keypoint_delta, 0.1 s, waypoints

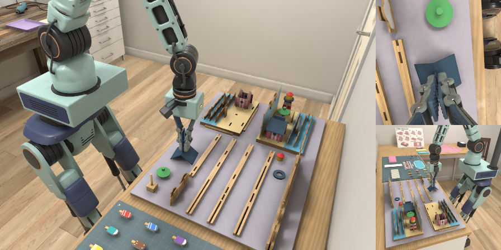R -6 597 695, 0 100 0, -94 0 35, 2. Base. Camera 662, 0 60 80, 100 -1 0

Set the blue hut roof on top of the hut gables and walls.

R504486504495500502503500498 B500501500
